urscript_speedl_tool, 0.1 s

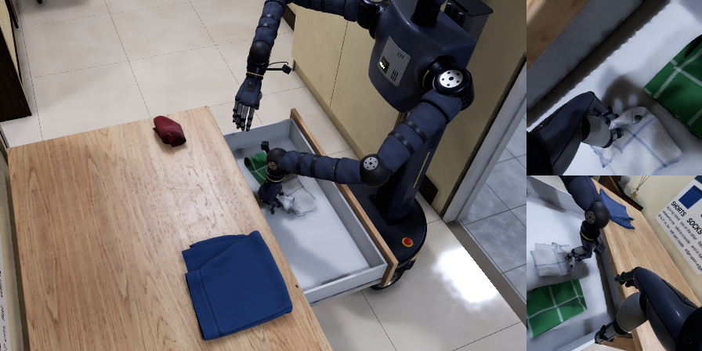R 35 1182 1338, 0 100 -1, -31 -1 -95, 96, tips 15 -12 123, 21 104 125, 4 106 126, -12 107 122, -28 104 102. L 141 1375 1141, 54 81 22, 75 -59 31, 0, tips 16 -35 125, 22 -51 126, 2 -50 126, -12 -47 122, -28 -88 110. Base. Camera 2046, 5 74 67, 100 -6 0

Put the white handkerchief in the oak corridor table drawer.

speedl(in_tool([-0.001, -0.004, 0.002, 0.00, 0.00, 0.00]), a=5) # right
rq_move(0) # right
set_thumb([0.000, 0.000, 0.000]) # right
set_index([0.000, 0.000, 0.000]) # right
set_middle([0.000, 0.000, 0.000]) # right
set_ring([0.000, 0.000, 0.000]) # right
set_little([0.000, 0.000, 0.000]) # right
speedl(in_tool([0.002, -0.005, -0.007, 0.00, 0.00, 0.00]), a=5) # left
rq_move(255) # left
set_thumb([0.000, 0.000, 0.000]) # left
set_index([0.000, 0.000, 0.000]) # left
set_middle([0.000, 0.000, 0.000]) # left
set_ring([0.000, 0.000, 0.000]) # left
set_little([0.000, 0.000, 0.000]) # left
set_base([0.000, 0.000, 0.00])
